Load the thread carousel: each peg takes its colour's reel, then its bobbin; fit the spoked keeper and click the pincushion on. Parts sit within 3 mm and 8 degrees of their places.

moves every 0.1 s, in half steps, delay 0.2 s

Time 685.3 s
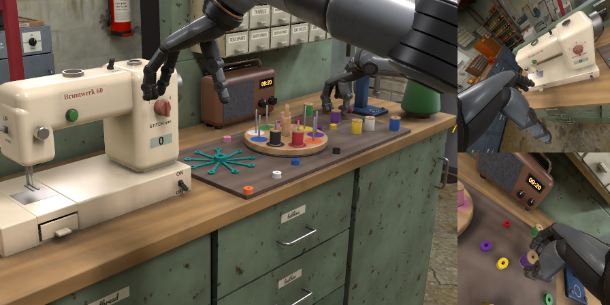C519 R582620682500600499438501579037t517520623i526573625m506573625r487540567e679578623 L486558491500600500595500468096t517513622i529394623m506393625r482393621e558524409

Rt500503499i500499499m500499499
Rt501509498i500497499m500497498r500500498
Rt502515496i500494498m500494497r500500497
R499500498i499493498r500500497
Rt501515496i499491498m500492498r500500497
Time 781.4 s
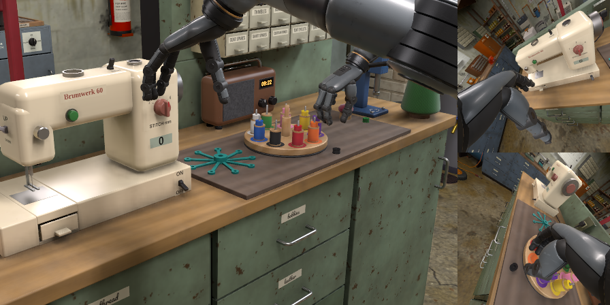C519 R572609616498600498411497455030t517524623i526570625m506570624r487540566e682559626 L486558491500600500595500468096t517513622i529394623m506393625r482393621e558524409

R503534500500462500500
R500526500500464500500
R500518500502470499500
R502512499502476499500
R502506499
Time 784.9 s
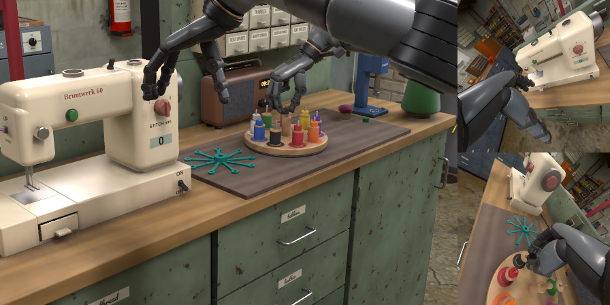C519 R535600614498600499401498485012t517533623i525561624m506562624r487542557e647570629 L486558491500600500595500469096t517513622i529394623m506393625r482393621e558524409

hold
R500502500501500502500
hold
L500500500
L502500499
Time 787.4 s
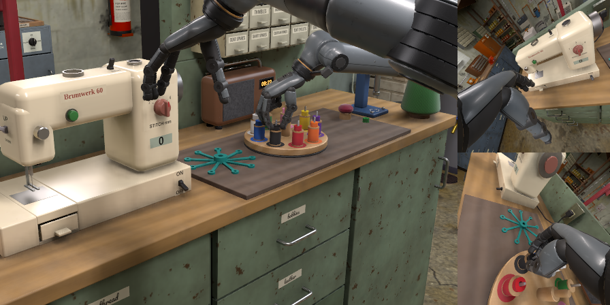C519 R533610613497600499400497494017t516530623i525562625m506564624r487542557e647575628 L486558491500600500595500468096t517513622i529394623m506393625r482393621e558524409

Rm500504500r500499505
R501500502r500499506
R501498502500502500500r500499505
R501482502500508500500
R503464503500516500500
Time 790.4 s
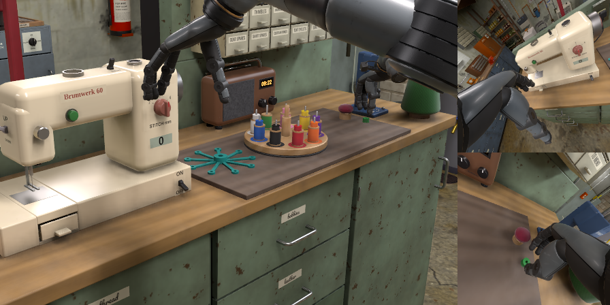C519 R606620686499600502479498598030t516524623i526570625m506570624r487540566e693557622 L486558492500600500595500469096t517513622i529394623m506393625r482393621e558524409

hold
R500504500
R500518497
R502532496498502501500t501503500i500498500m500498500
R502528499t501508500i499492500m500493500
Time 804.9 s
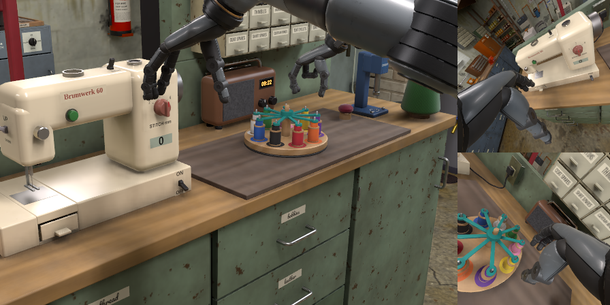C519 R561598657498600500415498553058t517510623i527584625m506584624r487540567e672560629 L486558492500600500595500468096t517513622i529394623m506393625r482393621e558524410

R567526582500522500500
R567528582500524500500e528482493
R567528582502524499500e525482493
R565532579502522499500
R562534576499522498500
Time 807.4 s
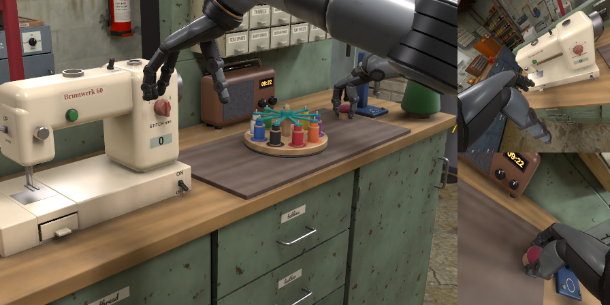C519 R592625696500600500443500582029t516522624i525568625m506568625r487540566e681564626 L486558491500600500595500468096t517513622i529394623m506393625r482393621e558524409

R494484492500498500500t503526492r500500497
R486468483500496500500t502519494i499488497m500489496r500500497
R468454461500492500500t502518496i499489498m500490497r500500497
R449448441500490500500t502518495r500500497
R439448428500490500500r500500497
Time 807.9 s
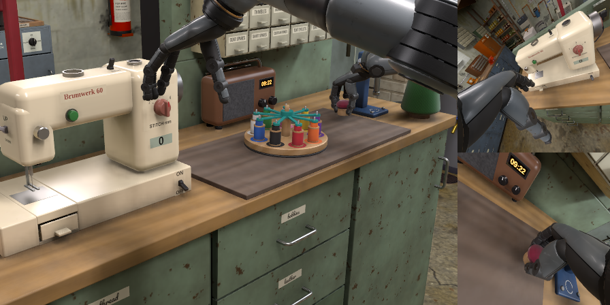C519 R588619691500600500441500580026t517525623i525567625m506568624r487540561e681562626 L486558492500600500595500468096t517513622i529394623m506393625r482393621e558524409

R435450424500490500500t502522494i499488497m500489496e481492508
R437456423500490500500t503525493i499487496m500487496r500501498e478498508
R437458423500490500500t503527491i499485495m500486495e471506508
R434460422497490500500r500501499e464510509
R434462422497490500500i499486496r500501499
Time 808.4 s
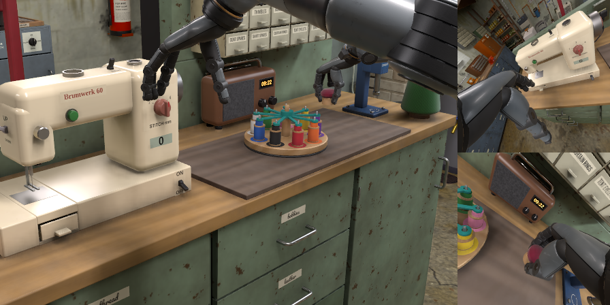C519 R571606671500600500433500574026t517525623i525566625m506567625r487541558e676561628 L486558491500600500595500468096t517513622i529394623m506393625r482393621e558525409

R434466419500488500500i499488496r500501499
R433468418500488500500
R434470419498490501500
R433474421498490501500
R434484422500490500500
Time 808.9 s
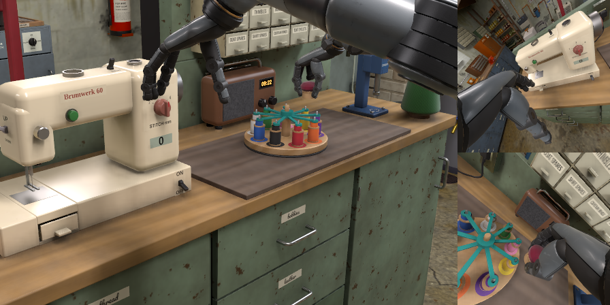C519 R553597649500600500426500567025t517525623i525565624m506568625r486542557e662565630 L486558491500600500595500468096t517513622i529394623m506393625r482393621e558525409

R440494427500490500500t502524493i499489497m500487495r500501500
R458506449498492501500t503525492i499488497
R477516472498494501500t502524493i499489497
R492514491t502521494i499490497m500488496 L501498502
Rt502518495i499492498m500490496
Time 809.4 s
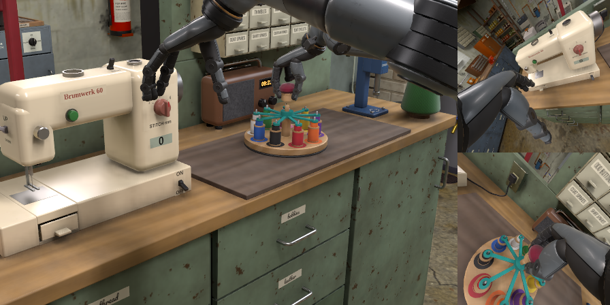C519 R540596633500600499421500561025t517525623i525566625m506568625r486543557e648570629 L486558491500600500595500468096t517513622i529394623m506393625r482393621e558525409

R501500502500500500500 L501500502
hold
hold
R503500497 L500500497
R505502496
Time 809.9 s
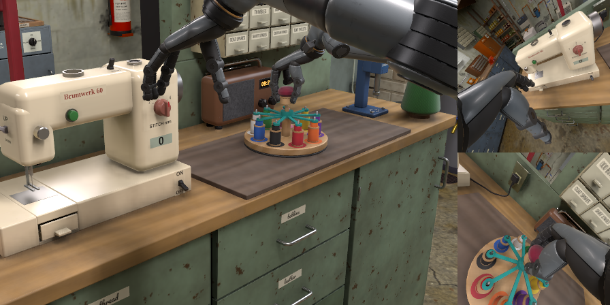C519 R540597633500600499421500561025t517525623i525566625m506568625r486543557e648570629 L486558492500600500595500468096t517513622i529394623m506393625r482393621e558525410

R503504497
R502506499
R500510500
R500510500
R500506500
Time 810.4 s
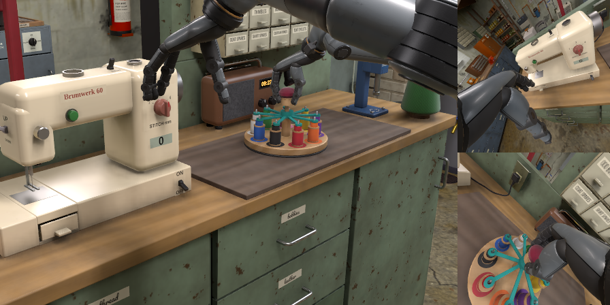C519 R541598632500600499421500561025t517525623i525566625m506568625r486543557e649571629 L486558491500600500595500468096t517513622i529394623m506393625r482393621e558525409

hold
hold
R500508500
R500516500
R500518500
R500516500
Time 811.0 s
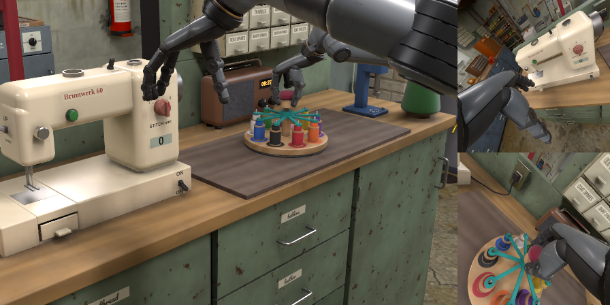C519 R540600632500600499421500561025t517525623i525566625m506568625r486543557e649572629 L486558491500600500595500468096t517513622i529394623m506393625r482393621e558525409

R502516499
R502522499t501521494i499490497m500488496e506500501
R500528500t501524493i499489497m500487496
R501534502t502526491i499488496m500486495
Ri499487496
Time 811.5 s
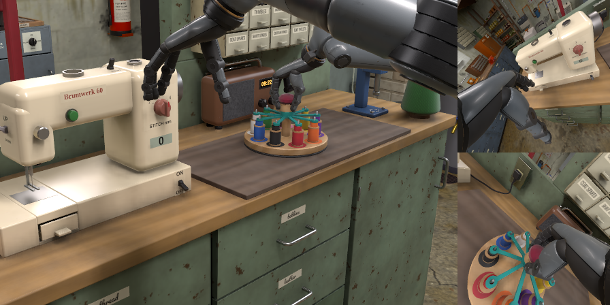C519 R540602632498600500421499561025t517525623i525565624m506568624r486543557e650572629 L487558491500600501595501468096t517513622i529394623m506393625r482393621e558525409

Rt503526492
R501532502
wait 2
R501536502
R501540502
R501542502
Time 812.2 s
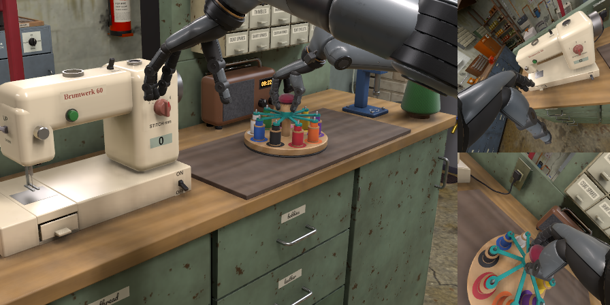C519 R540603632498600501421498561024t516525623i525565624m506567624r486543557e650572629 L487558491499600501595501468096t517513622i529394623m506393625r482393621e558525409

R501542502
R504536502
R505536503 L496500508
hold
hold
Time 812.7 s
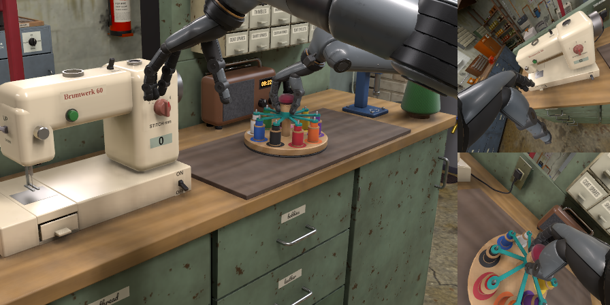C519 R540604632498600501421498561024t517525623i525564624m506568623r486543557e650573628 L487558491500600501595501468096t517513622i529394623m506393625r482393621e558525409

R505516503
R505502503
R503502503
R503502503
R504502502
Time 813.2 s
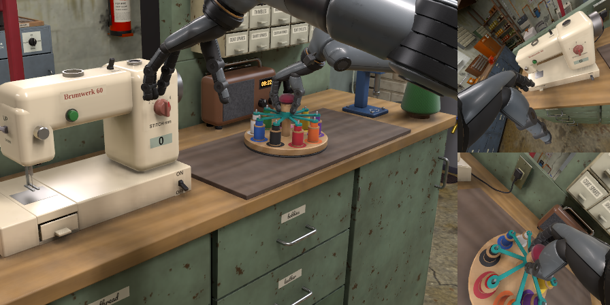C519 R540604632499600500421500561024t517525623i525564624m506568624r486543557e650572629 L486558491500600500595500469096t517513622i529394623m506393625r482393621e558525410

hold
hold
R501502502t502520494i499491497m500489496
Rt500507499i500497499m500496499
Rt500499500i500501500m500501500
Rt500499500i500501500m500501500
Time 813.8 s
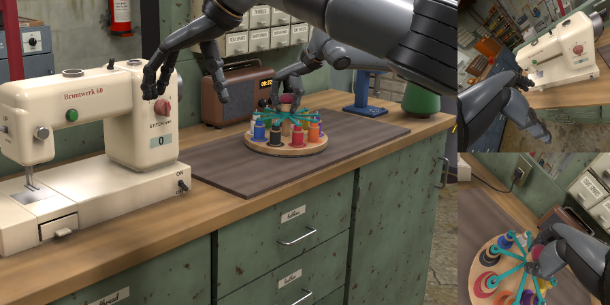C519 R540604632499600499421500561025t517525623i525565624m506568624r486543557e650572629 L486558491500600500595500468096t517513622i529394623m506393625r482393621e558525410

Rt500499500i500502500m500502500
R500500500t500498500i500502500m500502500 L502500499
R501498502t500495500i501507500m500505500r500499501
R503496503501498502500t500489500i501514500m500510500r500499505
R503496503t500488500i501514500m500512500r500499505
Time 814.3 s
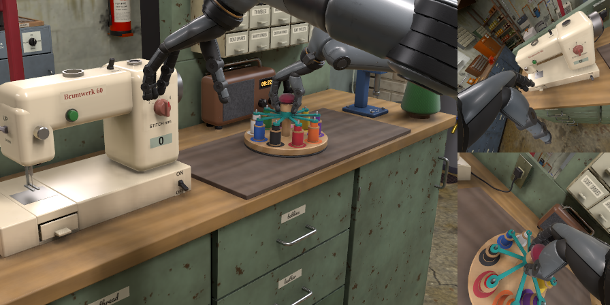C519 R541604632500600499421500561033t517522623i526569624m506572624r486543557e650572629 L486558491500600500595500468096t517513622i529394623m506393625r482393621e558525409

R501494502500500500500m500508500r500499505
R500486500r500499505
R500474500r500499504
R500456500r500499503
R500444500t500505500i500497500m500497500 L500500500
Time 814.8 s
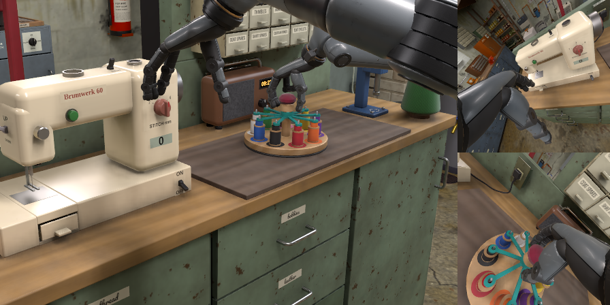C519 R541601633500600500420500561057t517510623i527583624m506584624r487541565e650571629 L486558491500600500595500468096t517513622i529394623m506393625r482393621e558525409

R503454500t500511500i499491500m500492500
R501470502t500513500i499488500m500488500
R500486500t500511500i499488500m500488500
Rt500509500i499489500m500488500
R500500500t500508500i499489500m500488500
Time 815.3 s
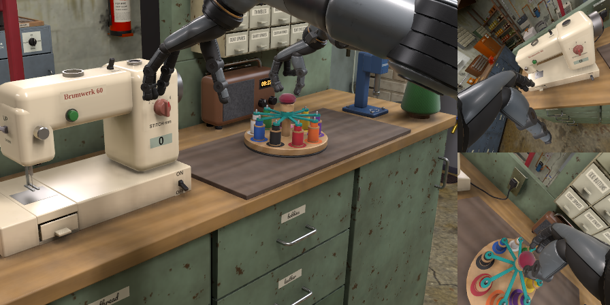C519 R541591633500600500420500561033t517522623i526571624m506572624r487540566e648567630 L486558491500600500595500468096t517513622i529394623m506393625r482393621e558525409

Rt500509500i500496500m500495500
Rt500508500i500495500m500495500
R501500502t500501499m500497499
Rt501508497i499492498m500492497r500500498
Rt499500500i500499500m500499500r500500501
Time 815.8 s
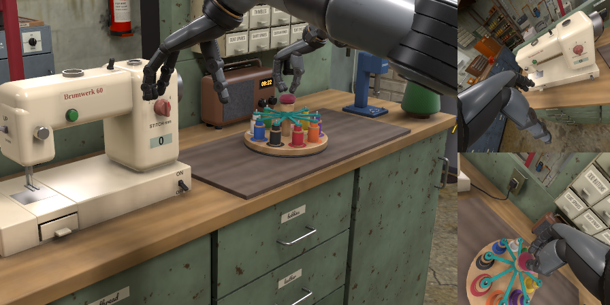C519 R541591633500600500420500561010t517533623i525560625m506560624r487540566e648567630 L486558491500600500595500468096t517513622i529394623m506393625r482393621e558525409

R500502500t500508498i500497499m500498499r500500499
R500506500t501515495i499494498m500495498r500500497
R500512500t500497501i500502500m500502501r500500501
R500518500t500500501i500499500m500499500r500500501
R500520500t499492503i500503501m500504502r500500502
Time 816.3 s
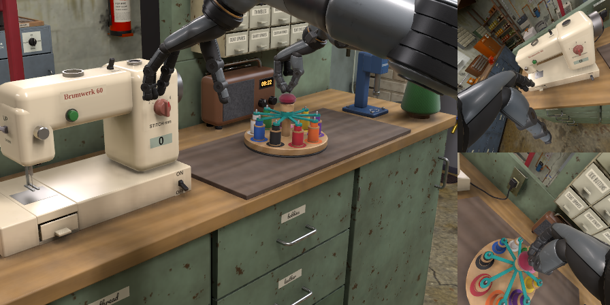C519 R541592633500600500420500561000t517543620i524555623m506555622r487540565e649568630 L486558491500600500595500468096t517513622i529394623m506393625r482393621e558525409

R500530497t500495502i500501501m500501501
R500538500t500499501i500499500m500499500r500500498
R500546500t501500500r500500497
R500548503t500499501r500500497
R500548503t500498501i500499500r500500497
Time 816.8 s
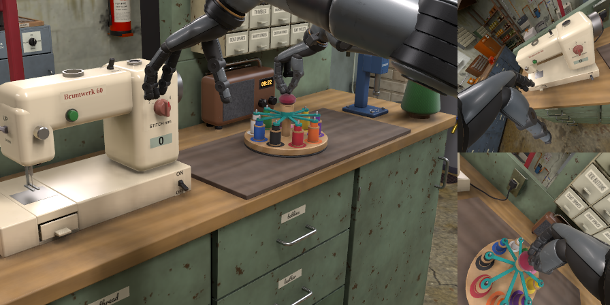C519 R541592633497600501421497561000t517542621i524557624m506556623r487540564e649569630 L487558491499600501595501468096t517513622i529394623m506393625r482393621e558525409

Rr500500497
Rt500497502m500500501r500500497
Rt500496502r500501498
R500540503i500500499
R500526503t500495502i500501500m500501501r500501501
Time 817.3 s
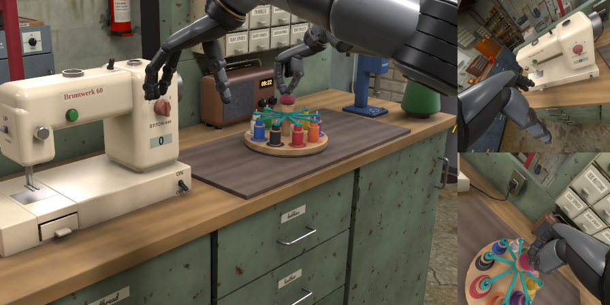C519 R541592633497600501421497561000t517543621i524557624m506556623r487541560e649569630 L487558490499600501595501468096t517513622i529394623m506393625r482393621e558525409

R500512503t500493502i500503500m500503501
R498500501t500483503i501512502m500512502r500499503e500488503
R500492500t500474503i502520501m500518501r500499505e500488503
R502490499t500474501i502517500m500521500r500499505
R502492499i501514500m500515500
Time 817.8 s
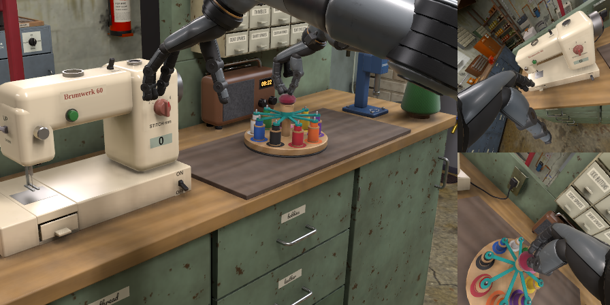C519 R541592633500600500420500561024t517528624i525569625m506567625r487540563e648567630 L486558492500600500595500469096t517513622i529394623m506393625r482393621e558525409

Ri501508500 L501500502
R501502502r500500501
hold
hold
R500502500
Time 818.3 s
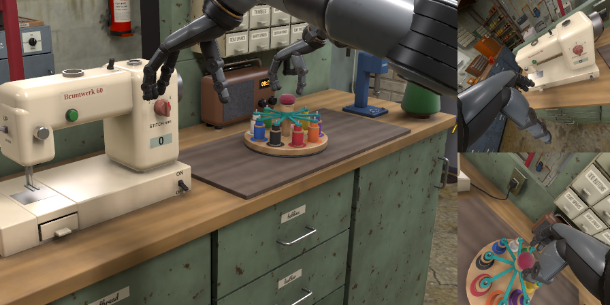C519 R541591633500600500420500561055t517511623i527583625m506582625r487540567e648567630 L486558492500600500595500468096t517513622i529394623m506393625r482393621e558525410

R500506500
R500508500
R500508500
R500508500
R500512497
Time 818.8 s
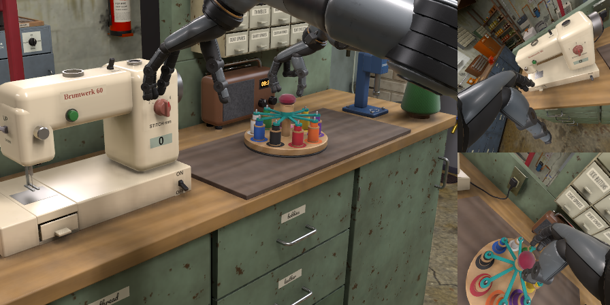C519 R541592633500600500420500561055t517511623i527583625m506582625r487540567e649568630 L486558492500600500595500468096t517513622i529394623m506393625r482393621e558525410

R497516497 L500500497
R499518498
R500520500
R500518500t500507501i500495500m500494500
R500512500t500512501i499490500m500488500
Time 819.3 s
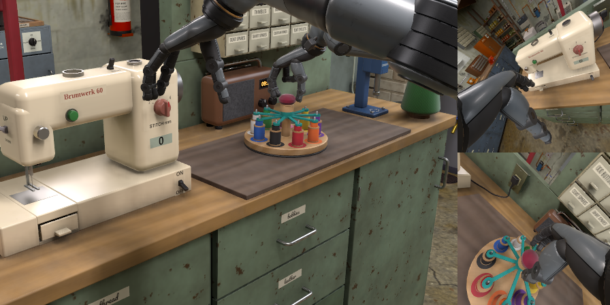C519 R541597633500600500420500561055t517511623i527583625m506582625r487540567e649569629 L486558491500600500595500468096t517513622i529394623m506393625r482393621e558525410

R500506500t500511500i499488500
Rt500503499i500499499m500500499r500500499
Rt501507498i500501499m500499498r500500498
Rt501512498i500499499m500496498r500500497
R500502500t501512498i500497500r500500497
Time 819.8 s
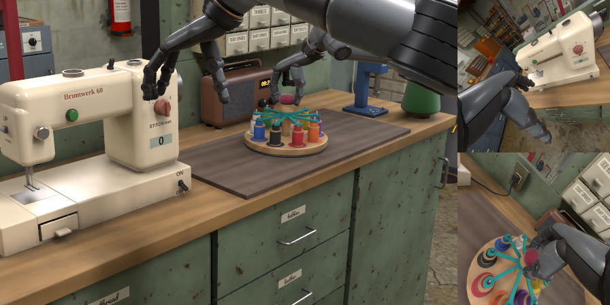C519 R541598633500600500420500561041t517518624i526575624m506575624r487540566e649570629 L486558491500600500595500468096t517513622i529394623m506393625r482393621e558525409

Rt501513498i500495500m500493499r500500497
Rt501513498r500500497
R498498501i500495499m500492499r500500497
R500496503r500500497
R500496503m500493498r500500497
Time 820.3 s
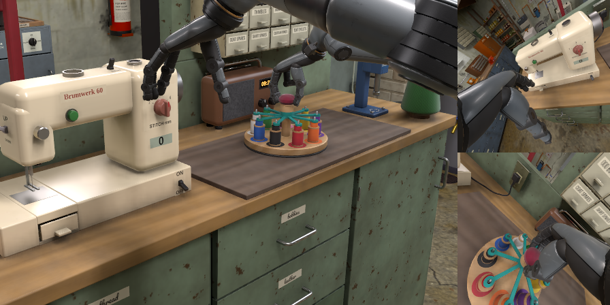C519 R541598632500600500420500561039t517519623i526574625m506575625r487540561e649570629 L486558491500600500595500468096t517513622i529394623m506393625r482393621e558525410

R498496501
hold
Rr500501499
R500496503500502503500
hold
R500496503500500500500r500501499
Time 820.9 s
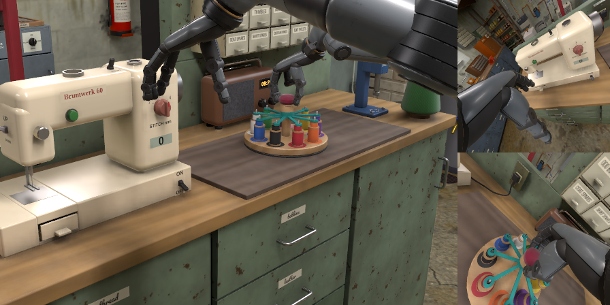C519 R541598633500600500420500561039t517518624i526574624m506574624r487541558e649570629 L486558491500600500595500468096t517513622i529394623m506393625r482393621e558525409

hold
hold
R498498501t500507499i500498500m500497499 L501500502
R498500501t500501500i500501500m500500501
Rt500499500m500501500
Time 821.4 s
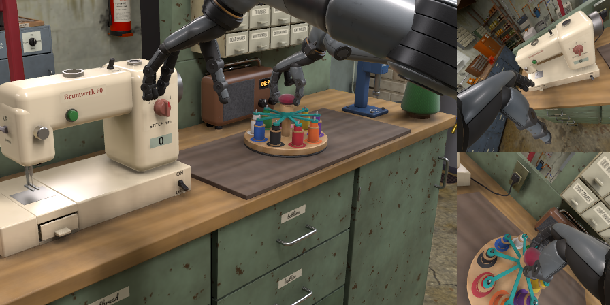C519 R541598633499600499421500561039t517518624i526574624m506574624r487542557e649570629 L486558491500600500595500469096t517513622i529394623m506393625r482393621e558525409

Rt500499500i500502500m500502500
Rt500499500i500502500m500503500
Rt500498500i500503500m500503500
Rt500492500i501509500m500508500r500499504 L499500498
R500498497t500491500m500508500r500499505
R500482497t500495500r500500506
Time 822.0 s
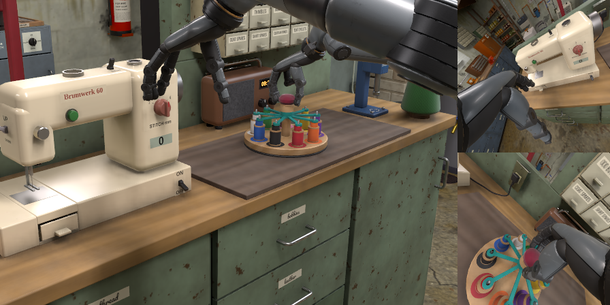C519 R540598633499600499421500561047t517514624i526577624m506578625r487542557e649570629 L486558492500600500595500468096t517513622i529394623m506393625r482393621e558525410

R503462500r500499506
R517438512t500501500
R536422522
R558428536r500500501 L503498500
R574444546r500500501
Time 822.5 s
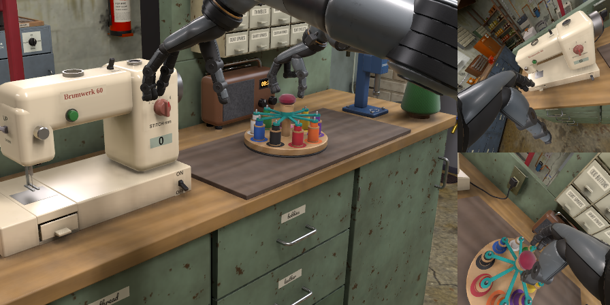C519 R543588634499600500421499561060t517508624i527584624m506585625r487540566e651565631 L486558491500600500595500468096t517513622i529394623m506393625r482393621e558525409

R580464551e582458500 L501498502
R575482547e580460494
R553502534e561474492
R525516518
R508514506 L499500498
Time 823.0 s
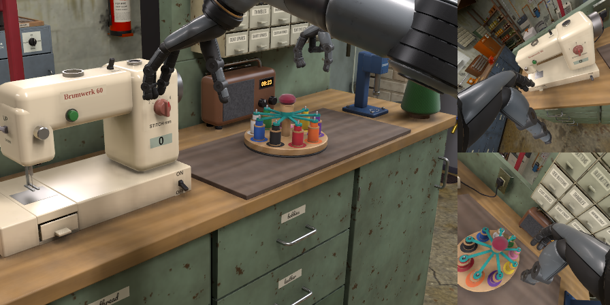C519 R562577646499600500421499561060t517508624i527584624m506585625r487540567e671555630 L486558492500600500595500468096t517513622i529394623m506393625r482393621e558524410

hold
hold
hold
hold
hold
